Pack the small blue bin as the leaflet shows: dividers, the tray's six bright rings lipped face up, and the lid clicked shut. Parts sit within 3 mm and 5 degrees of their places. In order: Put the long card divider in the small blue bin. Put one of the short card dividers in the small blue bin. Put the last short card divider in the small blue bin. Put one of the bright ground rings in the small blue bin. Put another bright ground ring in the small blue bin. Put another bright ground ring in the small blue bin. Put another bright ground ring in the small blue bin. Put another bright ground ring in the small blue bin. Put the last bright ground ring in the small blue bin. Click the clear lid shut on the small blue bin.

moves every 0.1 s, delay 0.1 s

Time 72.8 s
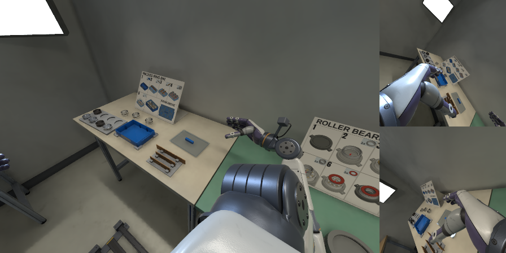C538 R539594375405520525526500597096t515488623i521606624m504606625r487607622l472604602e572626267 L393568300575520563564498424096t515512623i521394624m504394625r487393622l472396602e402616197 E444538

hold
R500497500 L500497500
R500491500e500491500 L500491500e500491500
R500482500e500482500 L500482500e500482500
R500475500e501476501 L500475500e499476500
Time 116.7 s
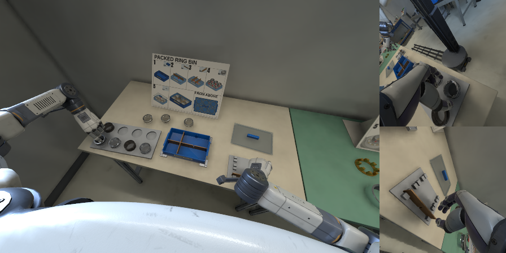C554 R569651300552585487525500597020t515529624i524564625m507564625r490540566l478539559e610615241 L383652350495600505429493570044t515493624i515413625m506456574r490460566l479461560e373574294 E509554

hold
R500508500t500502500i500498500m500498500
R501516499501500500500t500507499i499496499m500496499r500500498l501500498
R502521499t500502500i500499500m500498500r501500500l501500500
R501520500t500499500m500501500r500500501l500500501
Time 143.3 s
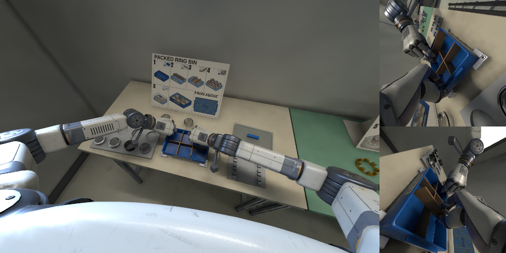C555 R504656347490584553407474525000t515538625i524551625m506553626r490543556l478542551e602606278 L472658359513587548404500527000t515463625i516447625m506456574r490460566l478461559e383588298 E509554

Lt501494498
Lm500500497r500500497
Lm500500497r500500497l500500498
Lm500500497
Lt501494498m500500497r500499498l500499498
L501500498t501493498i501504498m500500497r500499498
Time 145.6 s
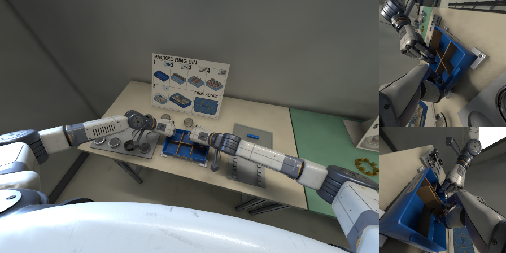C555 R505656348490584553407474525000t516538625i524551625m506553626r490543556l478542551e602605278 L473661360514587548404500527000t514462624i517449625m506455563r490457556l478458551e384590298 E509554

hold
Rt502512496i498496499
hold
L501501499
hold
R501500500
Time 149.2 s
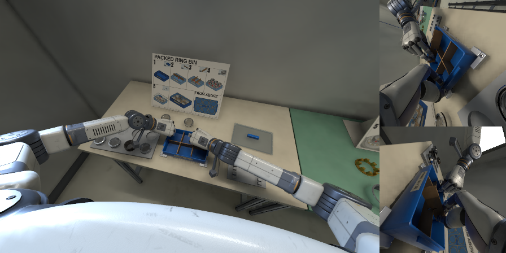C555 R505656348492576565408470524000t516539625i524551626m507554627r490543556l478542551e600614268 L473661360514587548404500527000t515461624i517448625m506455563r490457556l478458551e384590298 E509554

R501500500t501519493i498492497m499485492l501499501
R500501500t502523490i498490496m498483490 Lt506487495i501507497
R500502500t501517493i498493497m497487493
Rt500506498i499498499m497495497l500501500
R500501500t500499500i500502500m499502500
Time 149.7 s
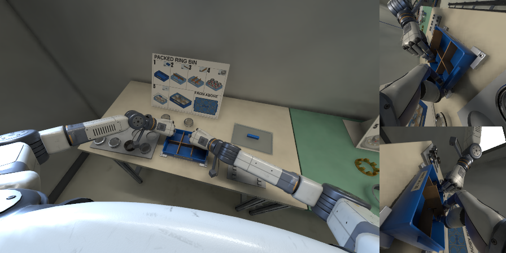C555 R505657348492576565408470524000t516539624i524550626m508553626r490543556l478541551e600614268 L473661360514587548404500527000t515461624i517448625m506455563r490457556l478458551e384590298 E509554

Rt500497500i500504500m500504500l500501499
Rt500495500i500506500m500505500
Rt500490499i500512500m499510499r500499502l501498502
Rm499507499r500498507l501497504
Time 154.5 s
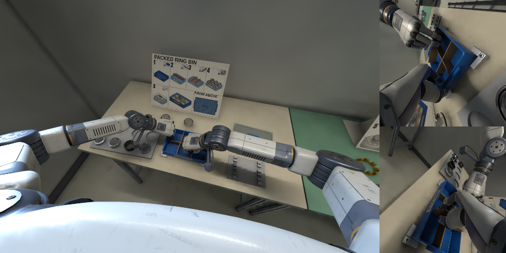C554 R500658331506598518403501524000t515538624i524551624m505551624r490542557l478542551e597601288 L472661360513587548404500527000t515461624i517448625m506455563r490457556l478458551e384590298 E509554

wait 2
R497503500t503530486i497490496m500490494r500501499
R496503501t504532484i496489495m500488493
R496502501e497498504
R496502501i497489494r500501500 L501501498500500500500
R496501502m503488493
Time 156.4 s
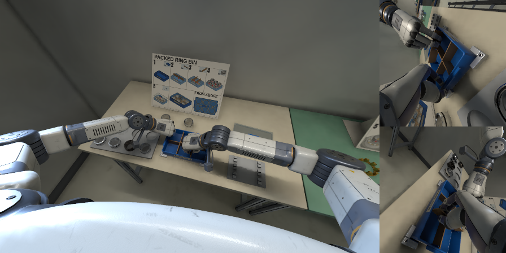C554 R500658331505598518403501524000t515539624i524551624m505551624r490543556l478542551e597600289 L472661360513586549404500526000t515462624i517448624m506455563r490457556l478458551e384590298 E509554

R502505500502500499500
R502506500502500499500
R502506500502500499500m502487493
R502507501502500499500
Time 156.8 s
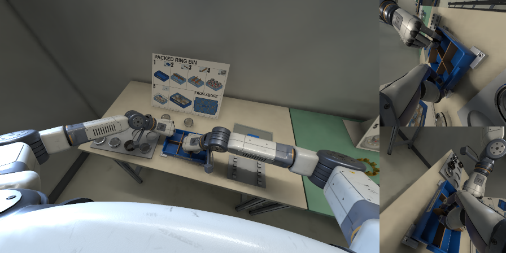C554 R500658331506598521403501523000t514539624i524551624m503551623r490543556l478542551e597601288 L472661360513586549404500527000t515462624i517448624m506455563r490457556l478458551e384590298 E509554

R502508501
R502508500501500499500
R502508500501500499500
hold
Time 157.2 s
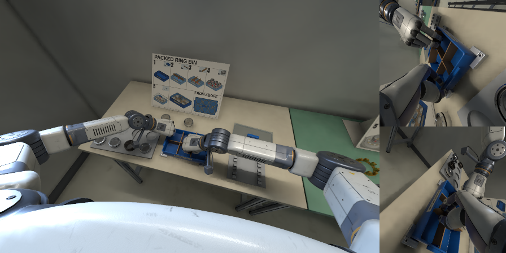C554 R500658332506597524403500523000t514539624i524551624m504551623r490543556l478542551e597601288 L472661360513586549404500527000t515462624i517448624m506455563r490457556l478458551e384590299 E509554

R502508501i497488494
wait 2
R501506500
R500504500
R498502500
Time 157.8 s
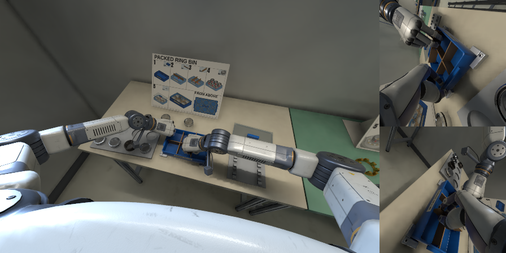C554 R500658331506597525403501523000t514539624i525551624m504551623r490543556l478542551e597601287 L472661360513586549404500527000t515462624i517448624m506455563r490457556l478458551e384590298 E509554

R497500500
R495500500
R494500501
R493500501
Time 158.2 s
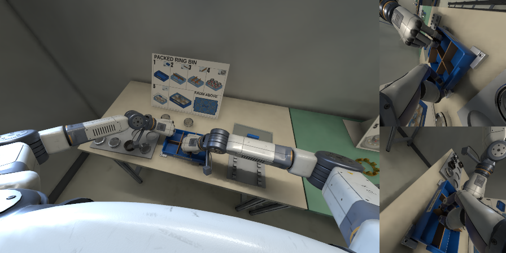C554 R499658331507597524403501523000t514538624i525550624m504550623r490543556l478542551e596601288 L472661360513586549404500526000t515462624i517449624m506455563r490457556l478458551e383590298 E509554

R493500501
hold
Lt504486495i501505498
R494500501
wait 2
R493500501t504536482m501489493
R492500501
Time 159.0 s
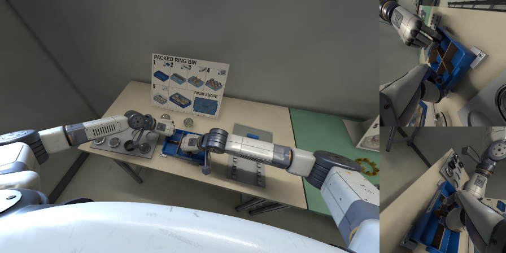C554 R499658331508597524403502524000t514537624i524549623m504549623r490543556l478542551e595602288 L472661360513586549404500526000t515463624i517449624m506455563r490457556l478458551e383590298 E509554

R491500501t506537481i495489494
R490500501
Ri497489494
Ri501489495
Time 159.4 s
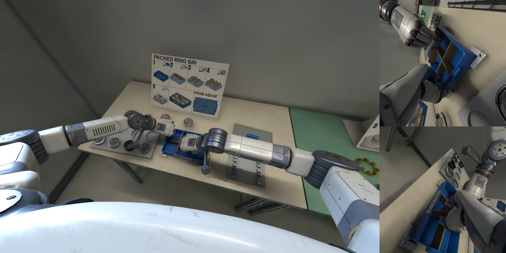C554 R498658332508597524403502524000t514535624i518547622m506548622r490543556l478542551e594602289 L472661360513586549404499526000t515463624i517449624m506455563r490457556l478458551e383590298 E509554

Rt506538481m499491494
hold
hold
R495501500
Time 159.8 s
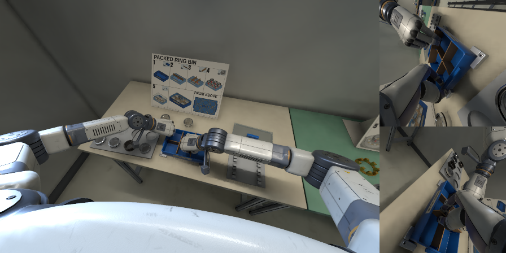C554 R498658332508597524403502524000t515535625i520547623m507547622r490543556l478542551e594602289 L472661360513586549404500526000t515463624i517449624m506455563r490457556l478458551e383590298 E509554

R498501499
R501501498
R504502498
R506503497500500500500
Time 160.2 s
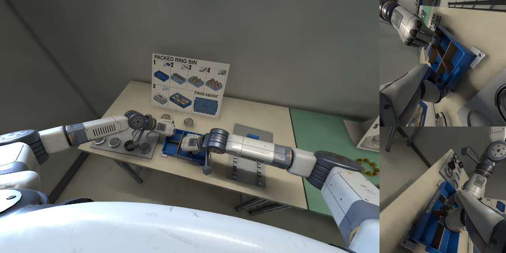C555 R499658331507597524403501523000t515537624i521548623m508549623r490543556l478542551e596602288 L472661360513586548404500526000t515462624i517448624m506455563r490457556l478458551e384590298 E509554

R506505497t505535483i499486493m497489493
R505507497 Li501507498
R504509497t505533483i499484492m497487492
R503510497
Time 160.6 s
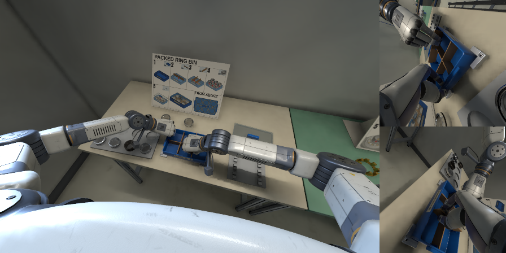C554 R500658331506597525403501523000t514538624i520550624m506550623r490543556l478542551e598602287 L473661360513586548404500527000t515461624i517447625m506455563r490457556l478458551e384590298 E509554

R504511498
R504513498
R504514498
R504515498t506535482i499486493m498489494 L501501499
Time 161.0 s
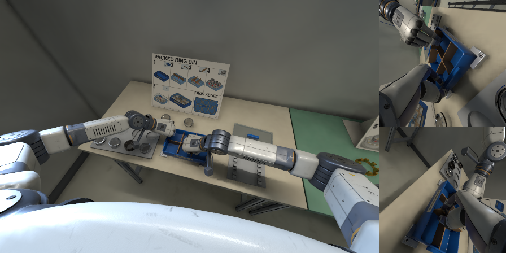C554 R500658331506597525403500523000t514538624i520550624m507550622r490543556l478542551e598602287 L473661360513586549404500527000t515461624i517448625m506455563r490457556l478458551e384590299 E509554

R504516498
hold
Ri495488494
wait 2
R504511497
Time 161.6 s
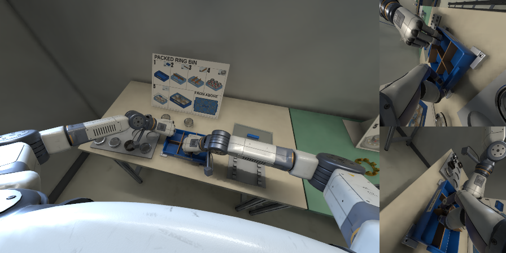C554 R500659332506596526403500524000t515538624i526549624m508550622r490543556l478542551e597602287 L473661360513586549404500527000t515461624i517448625m506455563r490457556l478458551e384590299 E509554

R504508497
R504505498
R504502498
R505500498
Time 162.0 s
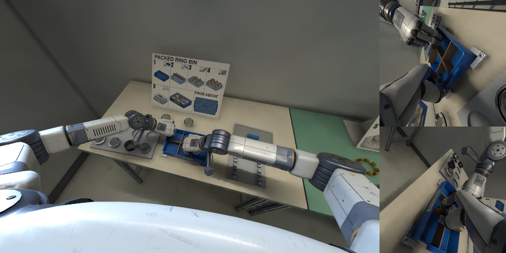C555 R501658331507597525403501524000t515539624i527550624m508551623r490543556l478542551e598602287 L473661360514586548404500527000t515461624i517448625m506455563r490457556l478458551e384590298 E509554

R505498498
R506498497
R508499497t503532483i492485492m496486492
R509499496
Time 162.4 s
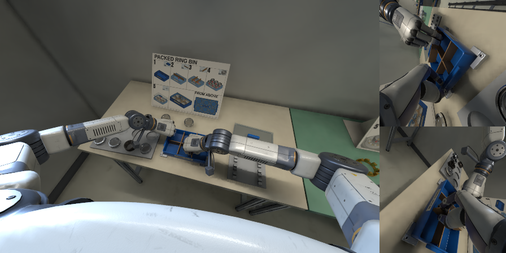C555 R502658331507597525403501523000t516541624i528552625m509553624r490543556l478542551e599601286 L473661359514587548404500527000t515461624i517447625m506455563r490457556l478458551e384590298 E509554

R510499496t503530484i491483492m496484491
R511499496t504531483i491484493m497484492
R512499496
R512500496
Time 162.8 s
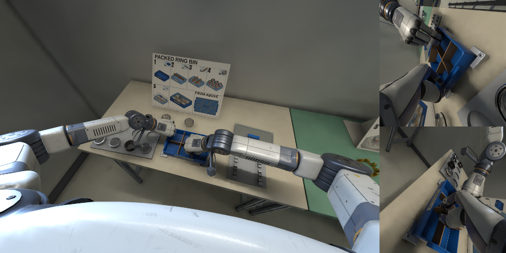C555 R503657330506597525403500523000t515544622i523557626m508556626r490543556l478542551e600601285 L473661360514587548404501527000t515460623i516447625m506455563r490457556l478458551e385590298 E509554

R511501498i500478490m497480489
R512501498
hold
hold
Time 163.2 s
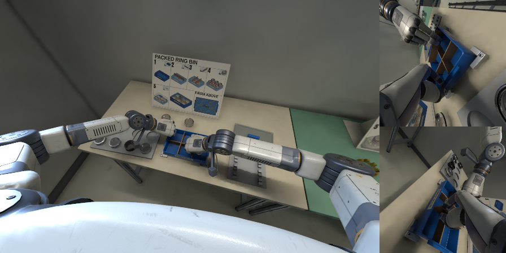C555 R504657330506597525403500523000t515547622i521559627m507559627r490543556l478542551e601600285 L473661360514587548404501527000t515460623i516447625m506455563r490457556l478458551e385590298 E509554

hold
R508503499 L502501498t505481492i503518492m500500501l501501500
R506503500 L503501498t506470485i506528484r500500501l501501501
R504504500 L505502497t507467482i506532481
R502504501 L505502496t506466482m500500499r500500499l500499500
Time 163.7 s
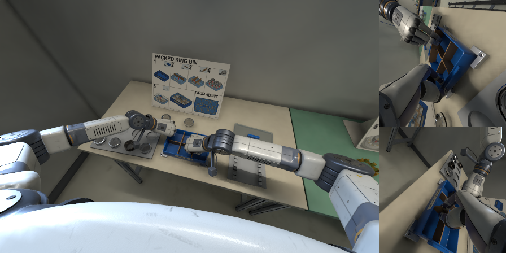C555 R503657330506597525403500523000t516547622i521559627m507559627r490543556l478542551e601601285 L473661360514586549404500527000t516460623i519448625m506455564r490457556l479459551e385590298 E509554

R500505502 L506502497i506529483
R500505502t503521489i499483493m499485493 L507502497t508465481l500500499
R500505502t501509497i500496499m500496499 L508502497i506527484
R501503502t500501500i500503501m500503501 L508503496
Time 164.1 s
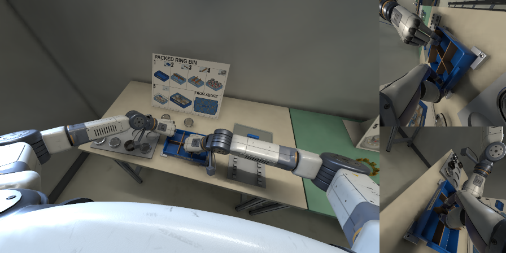C554 R502657331507597525403501523000t515544622i521556626m507556626r490543556l478542551e599601287 L473661360513586549404500526000t514461624i517450624m506455563r490457556l478458551e385590299 E509554

R502495504t500500499i499505500m500505500 L509503496
R502486505t500498499i500507500m500507500 L510503496t505465482i506529482
R502486505t499491500i501508500m499508500r500498503l500498504
Rt499489501i501505500m499505500r500497504l500499503
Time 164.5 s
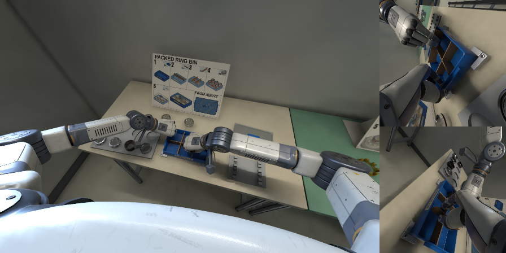C555 R502655332507597524403501523005t516540623i521560626m507560626r490543556l478542551e600600287 L474661360513586549404500526000t514463624i517451624m506455563r490457556l478458551e385591299 E509554

Rt500489501i502502499m499502499r500498507l501498506 L508503496
Rt500495501m500499499l501500503
Rr500499503l500500503
Ri501500500r500500502l500500502
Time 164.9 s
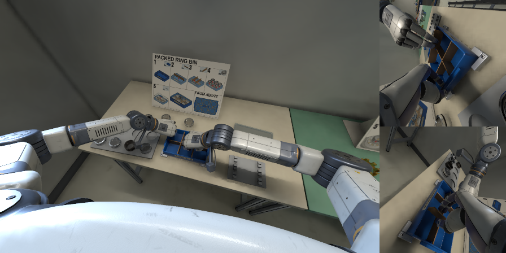C554 R502653332507597524403502523021t515529624i523564625m506565625r490540563l478540556e600599288 L474662360513586549404500526000t514464624i517452623m506455563r490457556l478458551e385591299 E509554

Rt500501500r500500502
R504500500r500500502
Rl500500501
Rr500500501
hold
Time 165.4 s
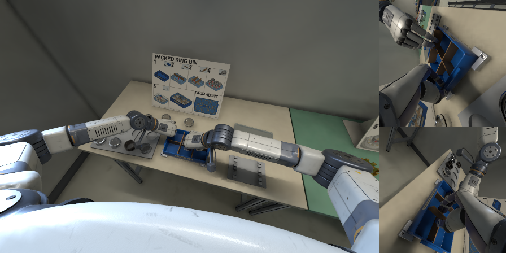C554 R503653332508597524403502523020t515529624i524565625m506564625r490540565l478540558e600599288 L474662360513586549404500526000t514464624i517452623m506455563r490457556l478458551e385591299 E509554

R502501500l501499501
hold
R503499504
R504494512 L509503496
R505492520502500500500
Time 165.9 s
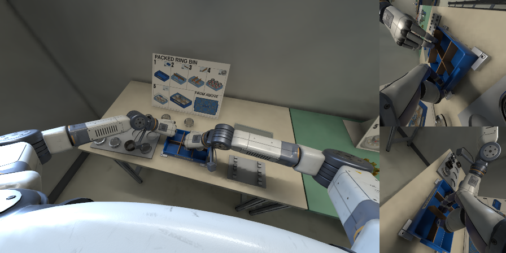C554 R503653334508597524403502523020t515529624i524565625m506564625r490540566l479539560e600599288 L474662360513586549403500526000t514464624i517452623m506455563r490457556l478458551e385591299 E509554

R506495524504500500500
R507500526507500499500e499494506 L510503495
R508504526509500499500
R507508522508500499500 L510504495
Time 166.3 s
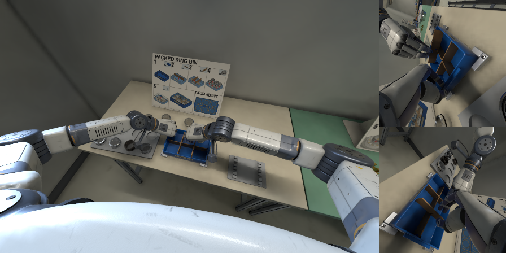C554 R505652343509595531403501523020t515530624i524565625m506564625r490540566l479539560e599596291 L475661360513586549403500526000t514465624i518453623m506455563r490457556l478458551e386591299 E509554

R505512515505500500500 L510504495
R504515508503500500500 L511504495
R503515504
R503512502
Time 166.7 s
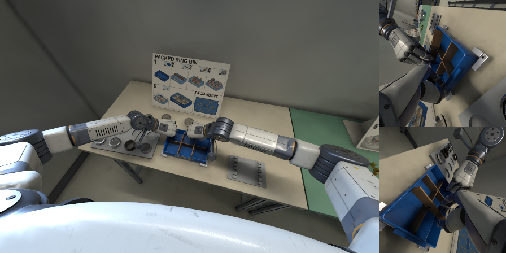C554 R506656349509592537403501523020t515530624i524565625m506564625r490540566l479539560e598597291 L475662360513586549403500526000t514465624i518454623m506455563r490457556l478458551e386591299 E509554

R503507501
R502502500500500501500
R502500500
Rt500504500i500495500m500495500
